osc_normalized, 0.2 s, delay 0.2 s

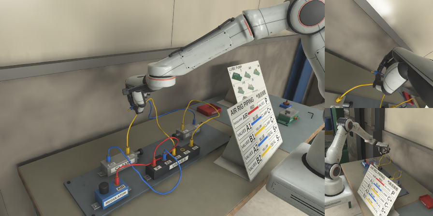R 714 320 223, 29 -15 -95, 93 -20 32, 0, tips 26 50 154, 27 78 156, 8 57 91, -14 58 83, -30 58 75. Base. Camera 2 839 627, 66 -63 -42, -67 -74 5

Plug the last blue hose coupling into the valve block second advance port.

[-0.173, -0.136, -0.001, -0.224, 0.050, 0.043, 0.99, 0.000, 0.000, 0.000, 0.000, 0.000, 0.000, 0.000, 0.000, 0.000, 0.000, 0.000, 0.000, 0.000, 0.000, 0.000, 0.000, 0.000, 0.000]
